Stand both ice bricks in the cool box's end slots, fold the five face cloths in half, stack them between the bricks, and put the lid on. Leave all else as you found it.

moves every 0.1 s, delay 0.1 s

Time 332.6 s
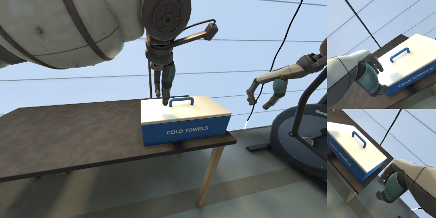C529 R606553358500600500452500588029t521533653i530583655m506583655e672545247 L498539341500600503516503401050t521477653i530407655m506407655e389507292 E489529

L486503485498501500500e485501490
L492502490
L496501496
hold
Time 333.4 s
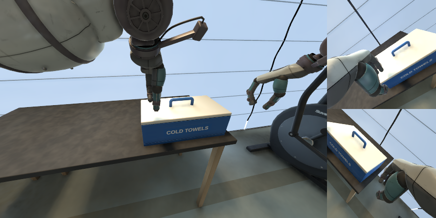C529 R606553358500600500452500588029t521533653i530583655m506583655e672545247 L493540335500600500515500401050t521477653i530407655m506407655e385508289 E489529

hold
hold
hold
hold
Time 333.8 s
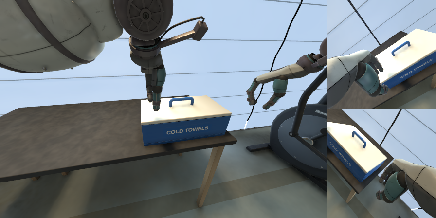C529 R606553358500600500452500588029t521533653i530583655m506583655e672545247 L493540335500600500515500401050t521477653i530407655m506407655e385508289 E489529

hold
hold
hold
hold
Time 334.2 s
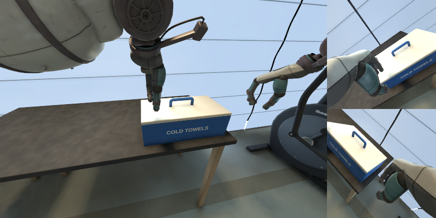C529 R606553358500600500452500588029t521533653i530583655m506583655e672545247 L493540335500600500515500401050t521477653i530407655m506407655e385508289 E489529

done
